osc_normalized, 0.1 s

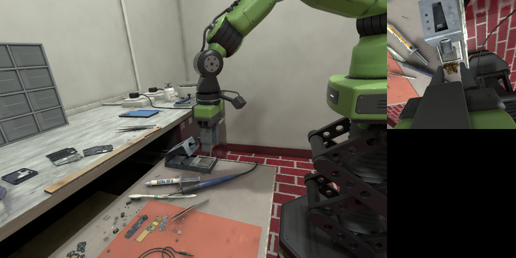R 453 282 76, 5 0 -100, -4 -100 0, 40. Camera 255 766 309, 43 -84 -33, -90 -42 -11

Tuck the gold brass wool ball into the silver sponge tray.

[0.003, -0.002, -0.002, -0.001, 0.005, 0.008, 0.35]
